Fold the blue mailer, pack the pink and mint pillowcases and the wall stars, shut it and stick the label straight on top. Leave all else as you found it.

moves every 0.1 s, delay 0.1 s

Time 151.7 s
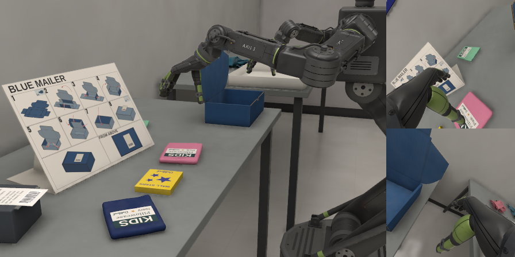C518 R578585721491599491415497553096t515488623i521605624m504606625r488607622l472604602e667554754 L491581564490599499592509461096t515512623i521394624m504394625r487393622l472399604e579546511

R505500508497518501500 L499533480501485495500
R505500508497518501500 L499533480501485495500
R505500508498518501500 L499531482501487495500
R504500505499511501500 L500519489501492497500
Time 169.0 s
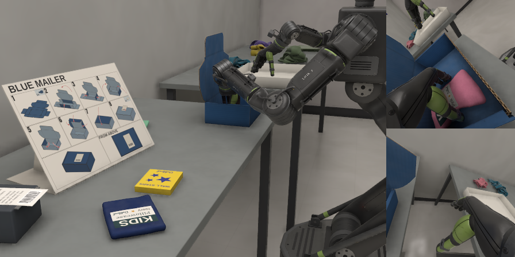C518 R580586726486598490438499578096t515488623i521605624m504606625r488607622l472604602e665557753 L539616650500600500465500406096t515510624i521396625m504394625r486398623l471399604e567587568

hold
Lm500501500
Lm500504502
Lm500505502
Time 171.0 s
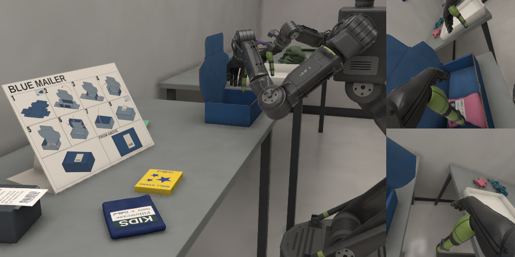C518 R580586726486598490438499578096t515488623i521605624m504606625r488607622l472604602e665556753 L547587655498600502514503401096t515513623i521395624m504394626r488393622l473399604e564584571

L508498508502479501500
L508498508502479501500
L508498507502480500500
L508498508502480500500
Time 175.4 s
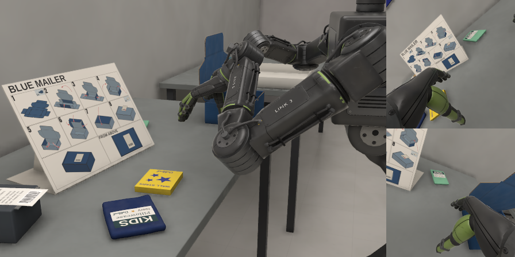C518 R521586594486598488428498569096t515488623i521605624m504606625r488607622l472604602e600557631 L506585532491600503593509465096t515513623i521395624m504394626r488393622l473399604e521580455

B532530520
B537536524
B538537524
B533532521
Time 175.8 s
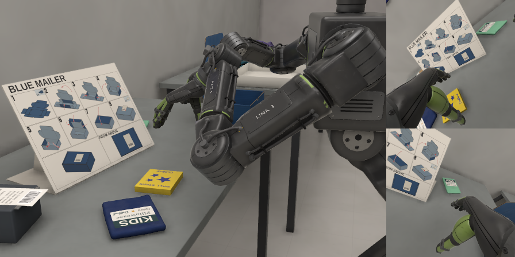C518 R495586575488599488423499564096t515488623i521605624m504606625r488607622l472604602e573557619 L484586512492600504596509472096t515513623i521395624m504394626r488393622l473399604e506580438

B525524516
B513512508
hold
hold
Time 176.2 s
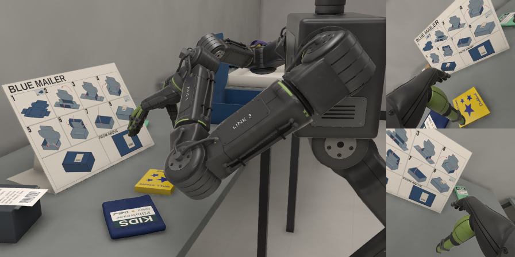C518 R485586567488599488421499562096t515488623i521605624m504606625r488607622l472604602e562556614 L476586504492600503596509475096t515513623i521395624m504394626r488393622l473399604e500580431

hold
hold
L496500496500500500500
hold
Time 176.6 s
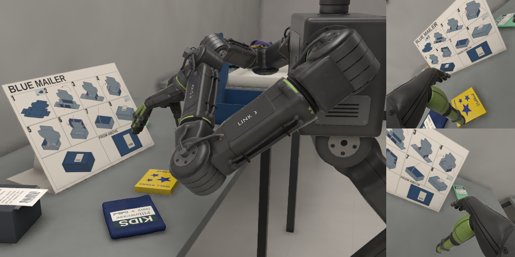C518 R486586568488598487421499562096t515488623i521605624m504606625r488607622l472604602e562557614 L477586505491600503596509474096t515513623i521395624m504394626r488393622l473399604e500580431

L501499499
hold
hold
R500499502500501500500
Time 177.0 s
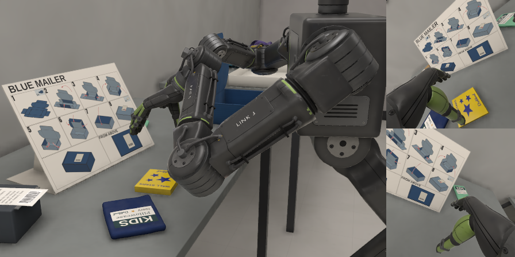C518 R486586568488598487421499562096t515488623i521605624m504606625r488607622l472604602e562557614 L477586505491600503596509474096t515513623i521395624m504394626r488393622l473399604e500580431

R495503515500505500500 L500503497
R490508530500509500500 L500506496500500499500e498498493
R488509538500512500500 L501508497e497495492
R487509540500513500500 L501508497499500498500e497496493
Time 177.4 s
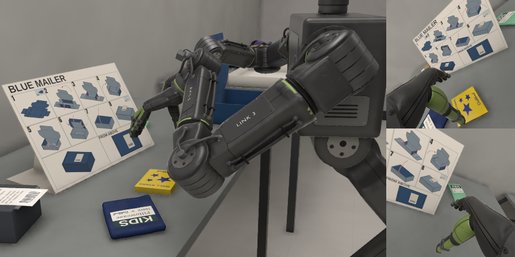C518 R482589580487598488429499571096t515488623i521605624m504606625r488607622l472604602e565555615 L477588504492600502596508474096t515513623i521395624m504394626r488393622l473399604e499579429

R487509539500512500500 L500507496e500499494
R488509538501512500500 L500507496500500499500e502502495
R487508538501512501500 L501508496500500499500
R487510538500512501500 L501508496500500499500
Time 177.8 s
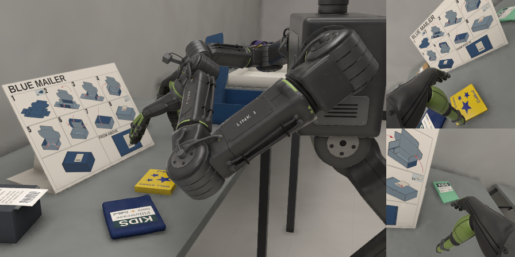C518 R476594597485599491443499582096t515488623i521605624m504606625r488607622l472604602e566555615 L477592503494600502596506474096t515513623i521395624m504394626r488393622l473399604e500579426

R486509538500512500500 L501507497500500499500
R484509537500512500500 L501508497499500498500
R480509535501512500500 L500508496
R478510533501511500500 L500507496500500499500
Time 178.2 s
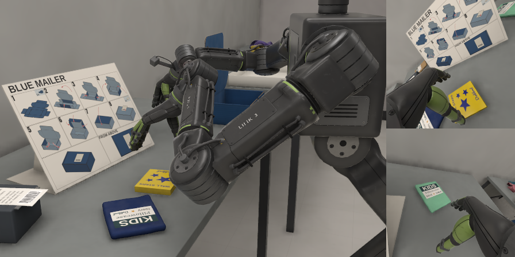C518 R469599614484599493459500591096t515488623i521606624m504606625r488607622l472604602e561558613 L477596502496600501597504474096t515513623i521395624m504394626r488393622l473399604e501581425

R475509530501510501500 L501507496500500499500
R471508527500509501500 L501507496
R466507522500507500500 L501508496500500499500
R463506517501505500500 L500507497500499498500
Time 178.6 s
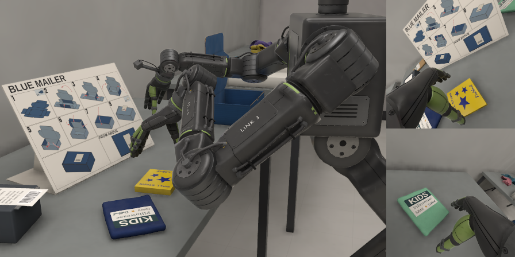C518 R456603627484599495471500596096t515488623i521606624m504606625r488607622l472604602e548563607 L477600501498600500597502474096t515513623i521395624m504394626r488393622l473399604e503582423

R461505513 L500507497
R462504510 L501507497500500499500
R476501505
R492498500 L501500498
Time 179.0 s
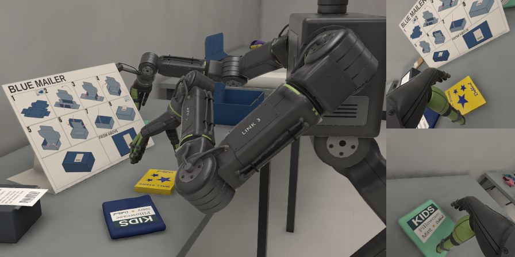C518 R442606632484599496473500596096t515488623i521606624m504606625r488607622l472604602e533562598 L476603500500600500597500475096t515513623i521395624m504394626r488393622l473399604e504584422

hold
hold
hold
hold
hold
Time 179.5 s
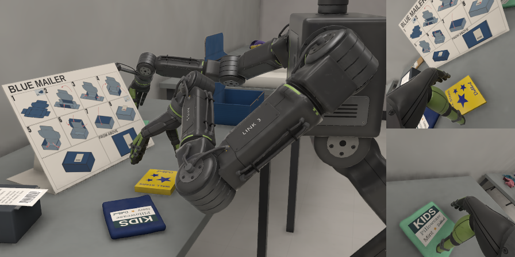C518 R442605632483599497473499596096t515488623i521606624m504606625r488607622l472604602e533562598 L477602500500600500597500475096t515513623i521395624m504394626r488393622l473399604e504583422

R500498497
hold
hold
hold
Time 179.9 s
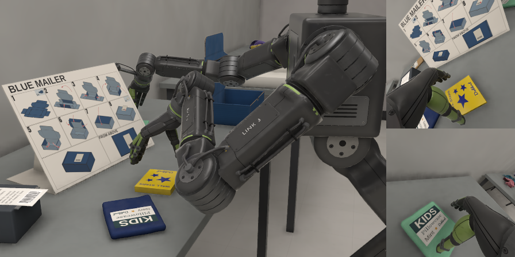C518 R441605632483599497473499596096t515488623i521606624m504606625r488607622l472604602e533562598 L477602500500600500597500475096t515513623i521395624m504394626r488393622l473399604e504583422

Rt500499500i500502499
Rt500493497i500508496m500504498r500502499
Rt500485492i500517490m500511493r500509495l500505497
Rt502481488i500523485m500520487r500513492l499512491
Rt501483487m500519486r500520486l499514489
Rt504489490i500510490l498514486
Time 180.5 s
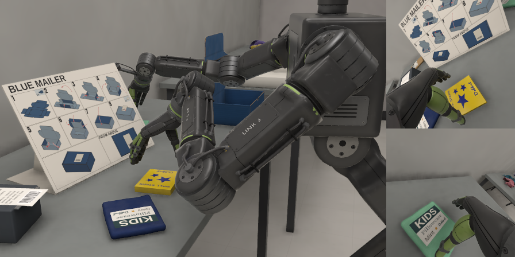C518 R441605632483599497473499596096t516471614i521623615m504621616r488617616l471612596e533562598 L477602500500600500597500475096t515513623i521395624m504394626r488393622l473399604e504583422

Rt499495494i500504494m500506494l499510490
Rm500502498r500504496l499504495
Rl499503496
R499501496t499502502i500498502m500499501r500499500l500500501 L501504500
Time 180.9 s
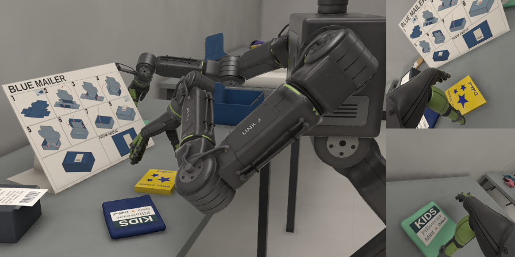C518 R441605632483599497473499596096t516464606i521629607m504630608r488630606l470624585e533562598 L477602500500600500597500475096t515513623i521395624m504394626r488393622l473399604e504583422

R495507490t500506504i500496503m500498501 L500512501
R492512485t500502502i500499501m500499500e492502492 L499518501
R492514485t500506505i500497502m500498501 L500519500
R494516489t500499500i500501500m500501500 L501520500500500500500
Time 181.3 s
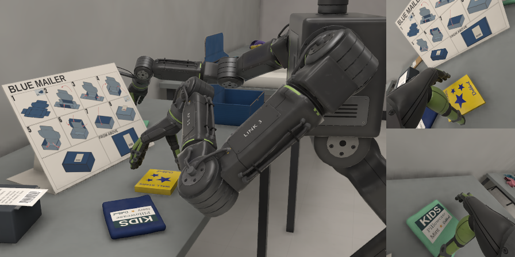C518 R439610628483599497473499596096t515467609i521627609m504629609r488629606l470622587e530563595 L476608501500600500597500475096t515513623i521395624m504394626r488393622l473399604e506586421

R498519495t500504503i500497502m500498501 L501519500
R500518498t500497497i500502499m500500501 L501516499
R502515499 L501510499e501500497
R501509499 L500505499
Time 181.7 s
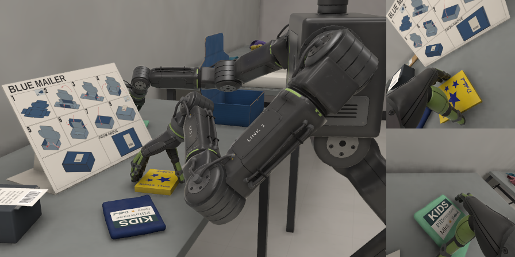C518 R437618626483599497473499596096t515468610i521626610m504628610r488629606l470622587e529566592 L476616501500600500597500475096t515513623i521395624m504394626r488393622l473399604e508588419

Rt500498499 L500501499
hold
Lm499499500
R501498499
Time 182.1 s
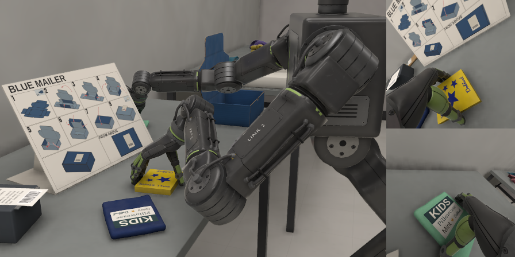C518 R437620626483599497473499596096t515466608i521628609m504628610r488629606l470622587e529566592 L476617501499600500597501475096t515513623i521395624m504394625r488393622l473399604e508588419

R501499499
R501500499
R501501499
hold
hold
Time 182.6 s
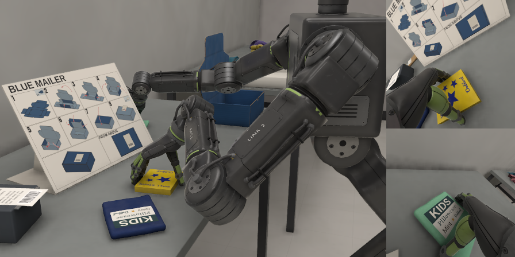C518 R438620626483599497473498596096t515466608i521628609m504628610r488629606l470622587e529567592 L476617501499600500597501475096t515513623i521395624m504394625r488393622l473399604e508588419

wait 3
R502499500
hold
hold
Rm500499501
Lm500499500
R500500499
R500501499
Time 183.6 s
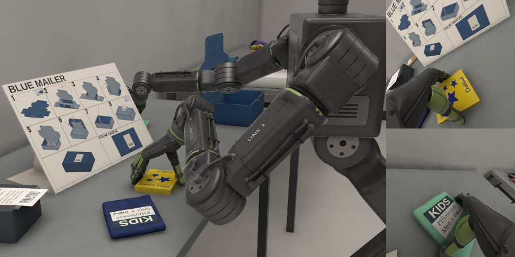C518 R438620626483599497473498596096t515466608i521628609m504629610r488629606l470622587e529567592 L476617501499600500597501475096t515513623i521395624m504393625r488393622l473398604e508588419

R501502499
R501502499
Rm500498501 Lm499500500
hold
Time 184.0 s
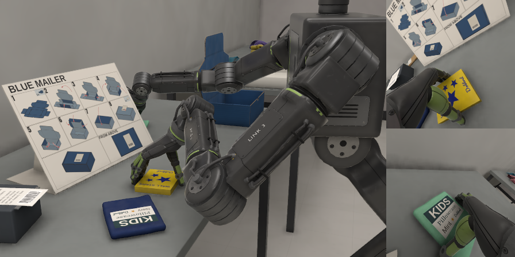C518 R438621626483599498473497596096t515466608i521628609m504629610r488629606l470622587e529567592 L476617501499600500597501475096t515513623i521395624m504393625r488393622l473398604e508588419

hold
R501497499t500507507i500488510m500488510r500489509l502489511 Lm499501500
R501493499t500512509
R501491499t500512508i500486510m500486510r500489509l501488510
R501493497i500484509m500484509r500488508l500489508
